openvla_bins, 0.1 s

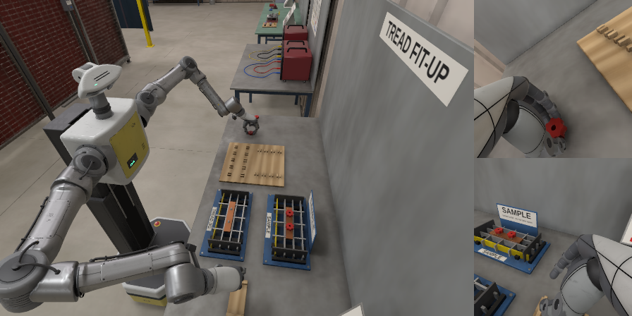R -18 367 807, 6 32 94, 100 2 -7, 21, tips 14 25 134, 17 77 136, 7 47 80, -11 43 71. L 90 -170 1634, 3 75 66, -100 5 0, 27, tips 15 -29 134, 25 -72 135, 7 -72 135, -11 -43 71. Base. Camera 959, -3 -75 -66

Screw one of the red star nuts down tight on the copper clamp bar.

128 128 128 128 128 128 53 128 128 128 128 128 128 128 128 128 128 128 128 128 127 128 128 128 128 25 127 129 128 128 128 128 128 128 128 128 128 128 128 128 128
